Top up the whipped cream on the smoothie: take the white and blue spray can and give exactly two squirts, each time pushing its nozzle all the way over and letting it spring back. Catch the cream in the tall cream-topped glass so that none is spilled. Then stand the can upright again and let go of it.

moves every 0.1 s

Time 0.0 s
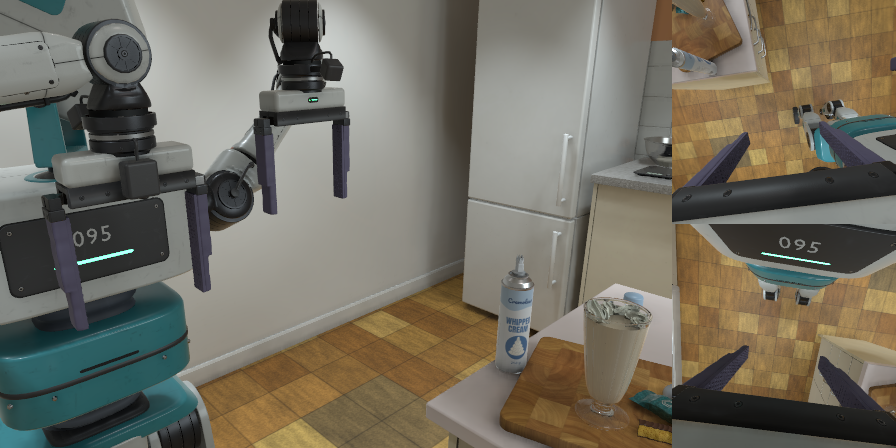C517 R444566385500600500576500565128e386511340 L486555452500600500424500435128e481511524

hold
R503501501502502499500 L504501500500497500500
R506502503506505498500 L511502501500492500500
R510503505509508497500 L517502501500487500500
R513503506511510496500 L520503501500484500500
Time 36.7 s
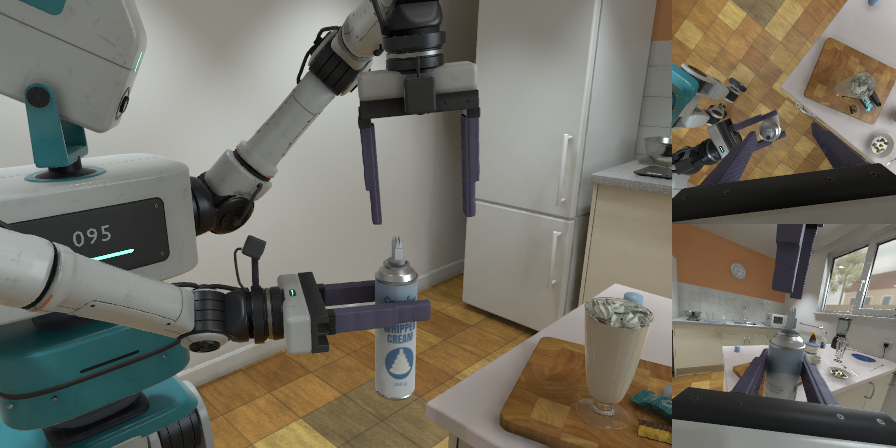C517 R524574404598500518518501402053e413533348 L523547405507600505600493498100e501501471

L479493493496484506500
L480500494496484506500
L487521496497489504500e507506509
R500500500 L495541498e513513512
L499546500499499501500
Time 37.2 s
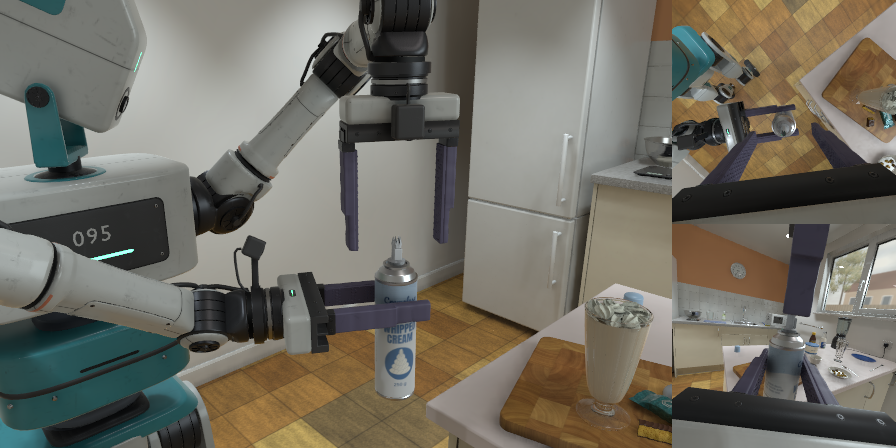C517 R524574404598500518518501402053e413533348 L516557403500600500598500518100e502503474

L500541500
L499534500
L499528500
L500522500
L500516500
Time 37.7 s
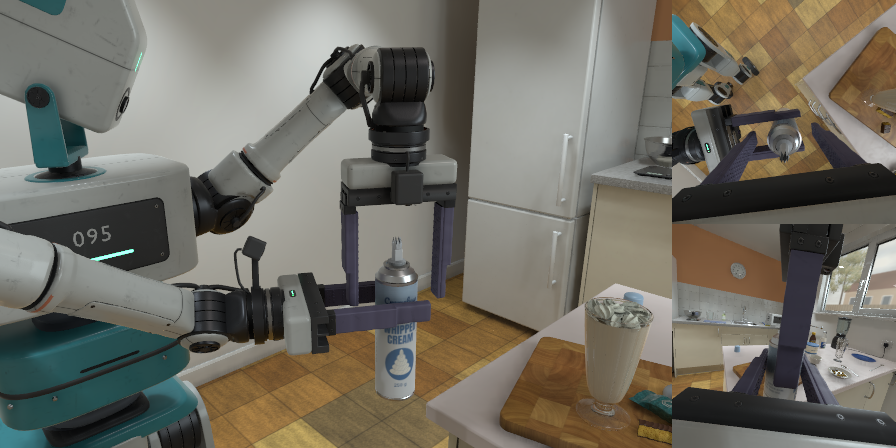C517 R524574404598500518518501402053e413533348 L516574403500600500598500518100e506507477

L500508500
L500502500
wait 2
L500499500500500500460
L500499500500500500460
L500500500500500500460
hold
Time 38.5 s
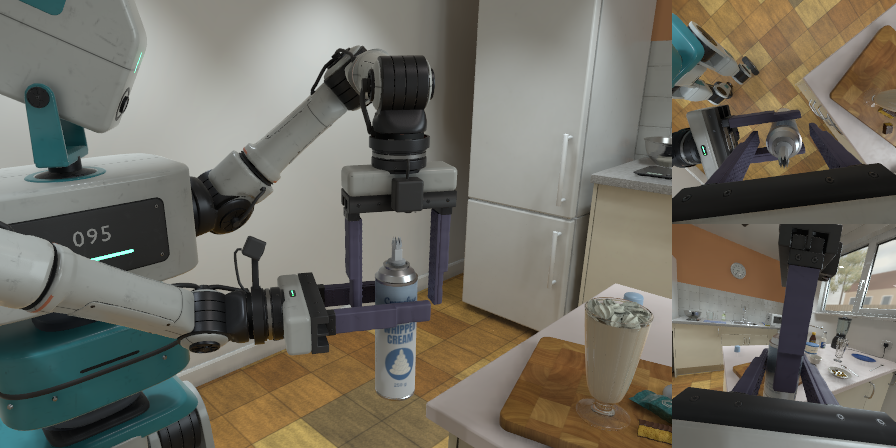C517 R524574404598500518518501402053e413533348 L516575403500600500598500518081e507508477

L500500500500500500460
L499500500500500500460
L499500500500500500460
L500499500500500500460
hold
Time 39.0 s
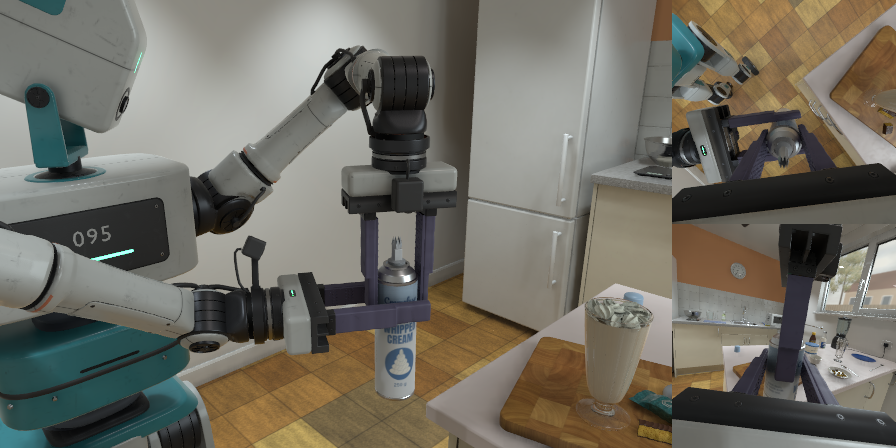C517 R524574404598500518518501402053e413533348 L516575403500600500598500518053e507508477

L499500500500500500490
L499500500500500500490
L500500500500500500490
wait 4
R500500500499500500540
R500500500499500500540
R500499500500500500540
R500499500500500500540
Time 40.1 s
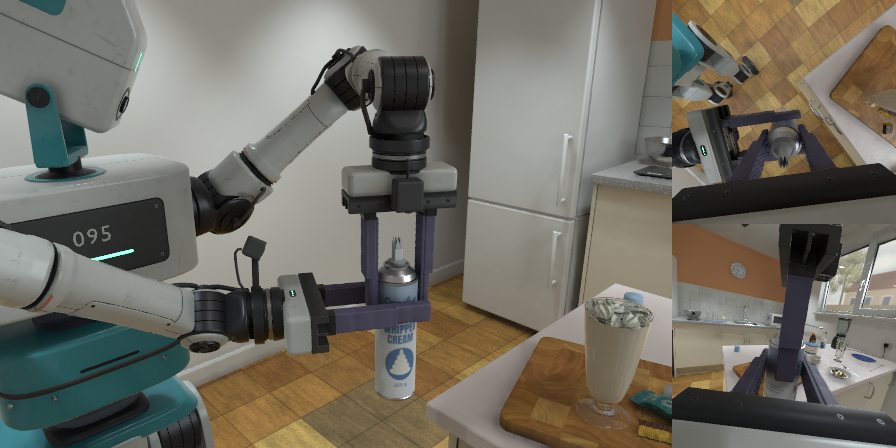C517 R525574404598500518518500402063e413533348 L516575403499600500598501518053e507508477

R500500500500500500540
R499501500500500500540
R499501500500500500535
R500500500
hold
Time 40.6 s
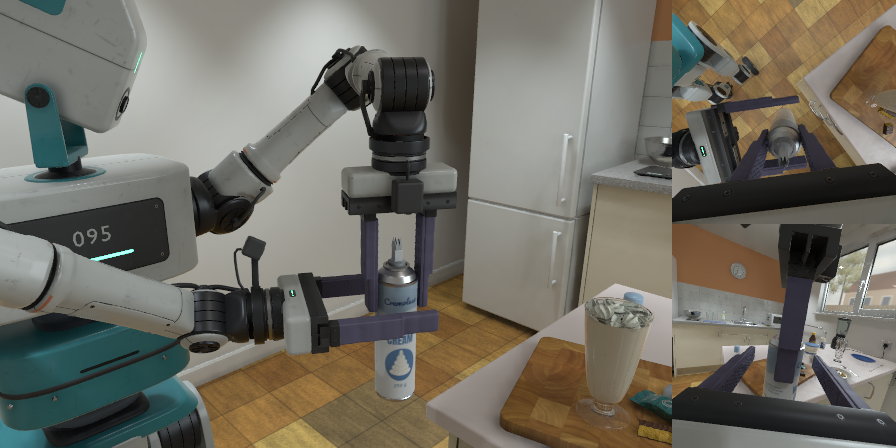C517 R524574404598500518518500402116e413533348 L516575403500600500598500518053e507508477

hold
hold
hold
R492500499
R479500497e491493493
R469500494e485491488 L503499504500501500500
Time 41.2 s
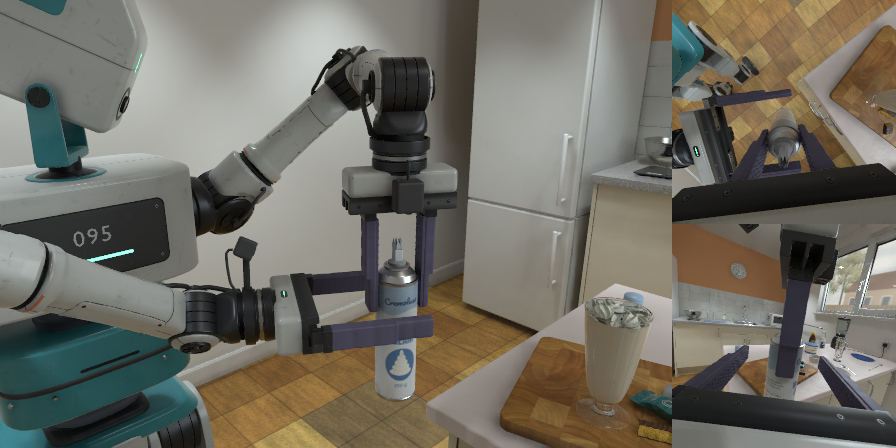C517 R518574403598500518518500402128e409531345 L516575403500600500598500518053e507508478

R465500494e483492486 L511501512
R466500494e483493487 L520503520500501500500
R470500495 L526504525500502500500
R476500496 L531505529500503500500e508517523
R481499497 L534505532500503499500e508519524
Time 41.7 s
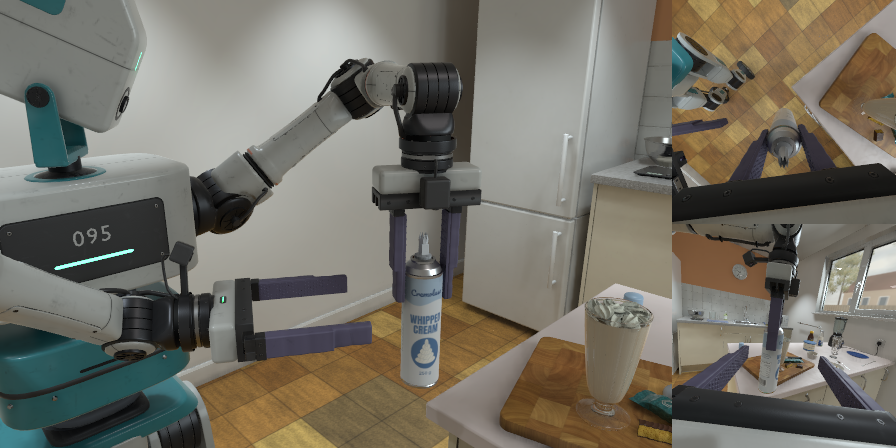C517 R503574400598500518518500402128e402528339 L528577414499600500599501514053e510514487

R488500498 L536505534501503499500
L536505535501503500500
R499500500 L536506534500503500500
R500500500 L536506534500503500500
L536505534501503499500
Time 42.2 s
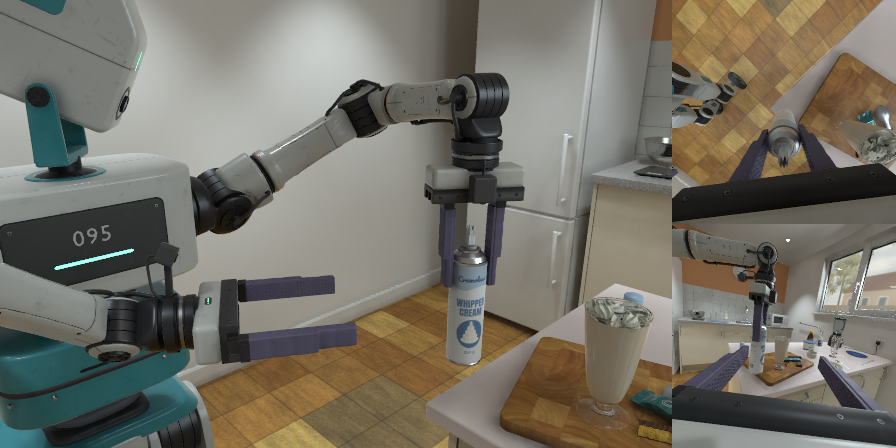C517 R500574400598500518518500402128e400528338 L548581433499600499600501509053e512523498

L535505534501503499500
L535505534500503500500e503514508
L536505535500503500500e503513506
L535509532500503499500e504510502
L531513529501503499500
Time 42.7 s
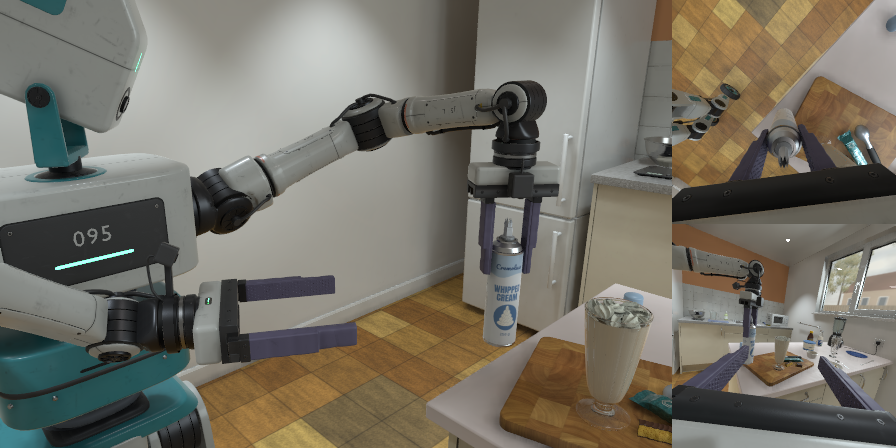C517 R500574400598500518518500402128e400528338 L568585452499600499600501503053e514530502

L523520522
L513526512500501499500
L505528505
L501524501
L500518499
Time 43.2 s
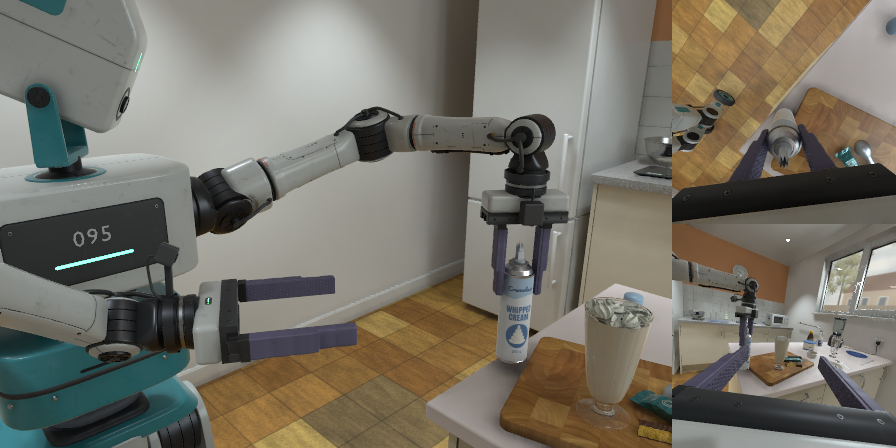C517 R500574400598500518518500402128e400528338 L574599458500600500600500500053e515536504

L500514499
L499508500
L499503500
hold
hold
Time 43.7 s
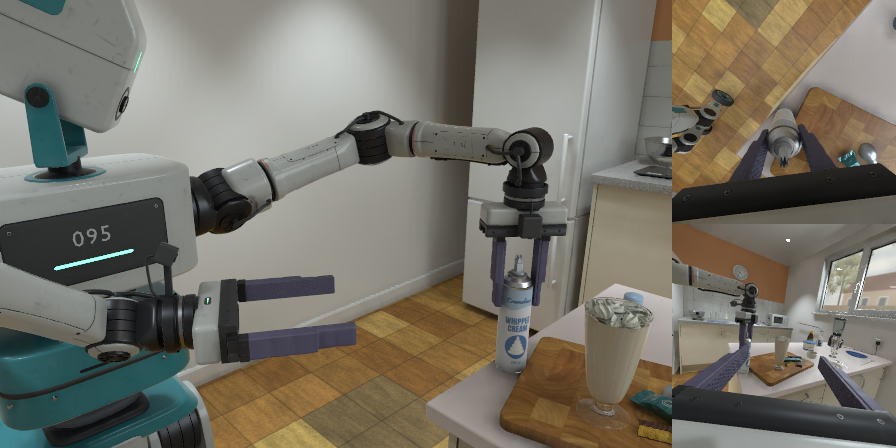C517 R500574400598500518518500402128e400528338 L574603458500600500600500501053e515537504

hold
hold
hold
R501500500
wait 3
L500500500500500500540
L500500500500500500540
L500500500500500501540
L500500500500500501540
L500500500500500500540
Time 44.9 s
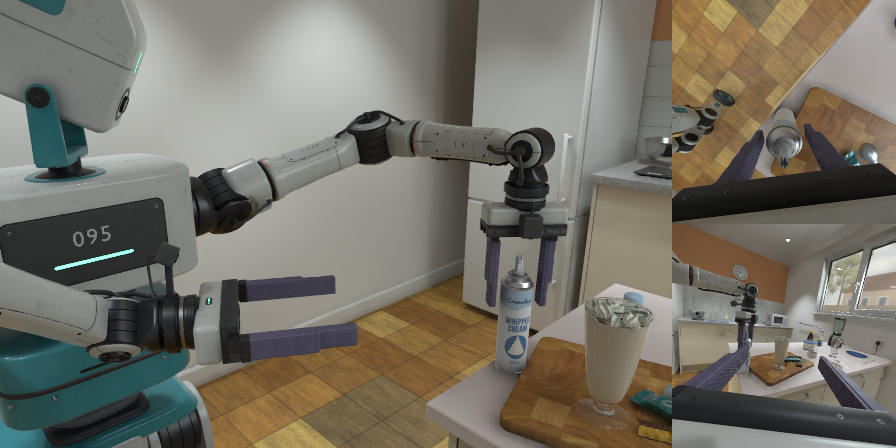C517 R500574400598500518518500402128e400528338 L574603458499600500600501500085e515537504

L500500500500500499540
L500500500500500500535
hold
hold
hold
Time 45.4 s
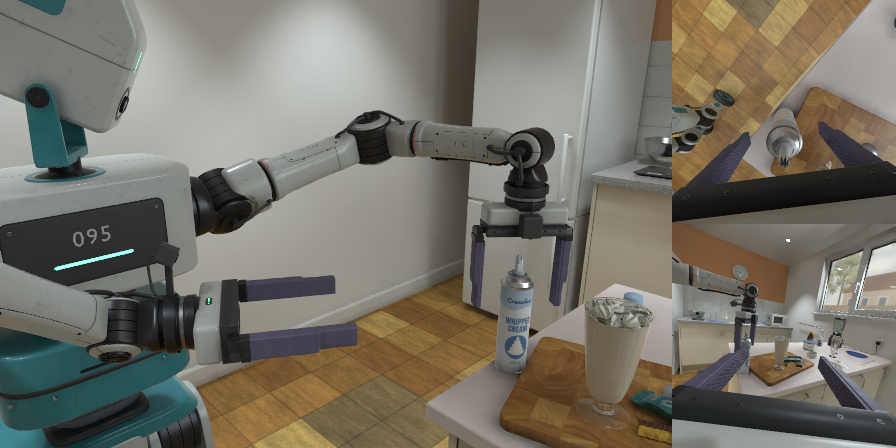C517 R500574400598500518518500402128e400528338 L574603458500600500600500500128e515537504

hold
hold
L500494500
L500484500
L500473500
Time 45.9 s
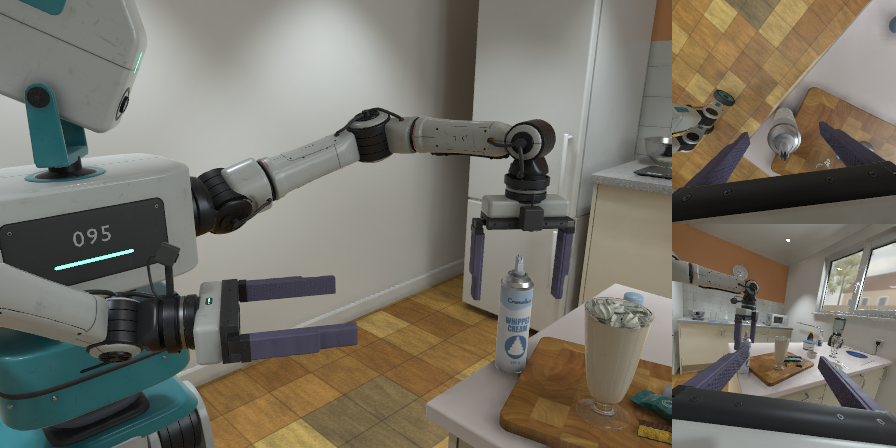C517 R500574400598500518518500402128e400528338 L574598458500600500600500500128e515536504

L500465500
L500461500e499487492
L500461500
L500465500
L500468499
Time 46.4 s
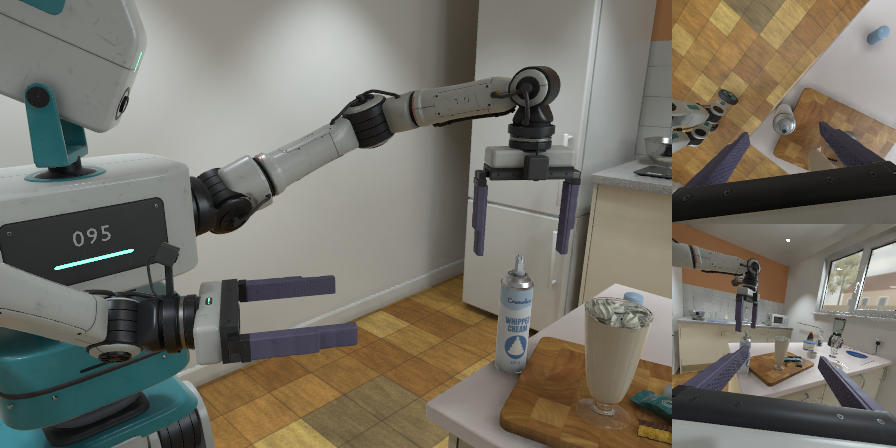C517 R500574400598500518518500402128e400528338 L574578458500600500600500500128e514528500

L500473500
L500478501
L500485500
hold
hold
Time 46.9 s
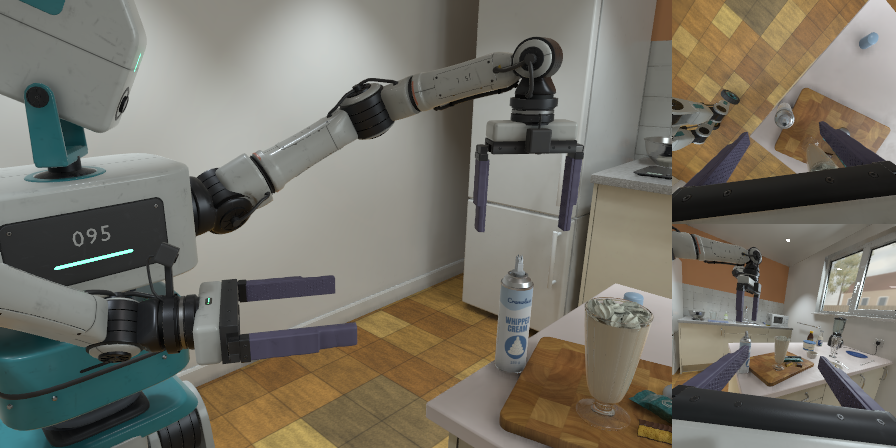C517 R500574400598500518518500402128e400528338 L574569458500600500600500500128e513523495

hold
hold
hold
hold
hold
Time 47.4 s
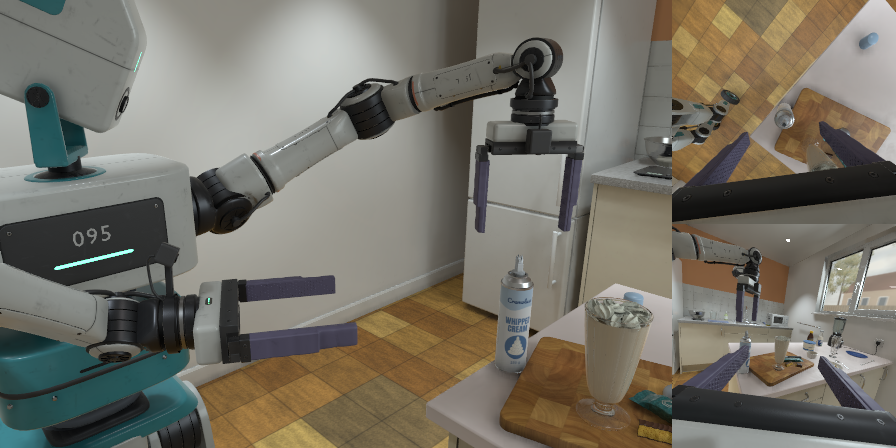C517 R500574400598500518518500402128e400528338 L574569458500600500600500500128e513523495

hold
hold
hold
hold
hold
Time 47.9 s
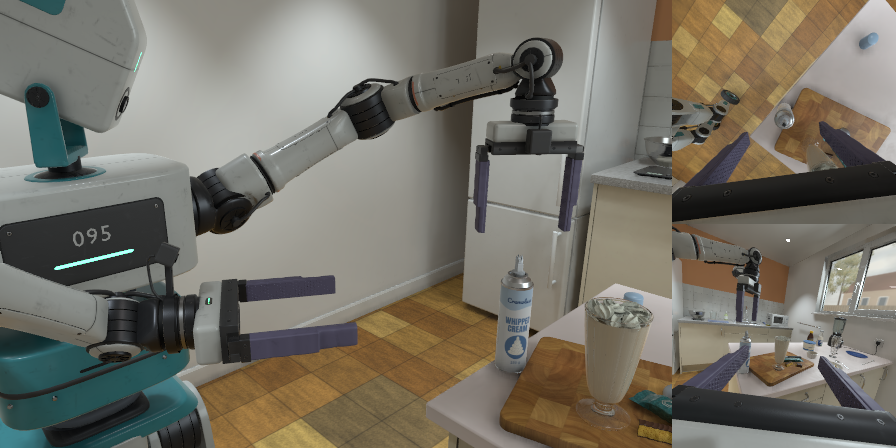C517 R500574400598500518518500402128e400528338 L574569458500600500600500500128e513523495

done
